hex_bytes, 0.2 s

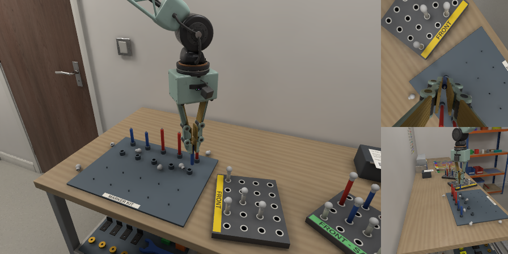R 9 419 637, 0 100 0, -93 0 -37, 10. Base. Camera 547, 0 48 87, 100 -1 0

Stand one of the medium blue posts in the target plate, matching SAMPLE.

9866ED71E800800800FFF800800800
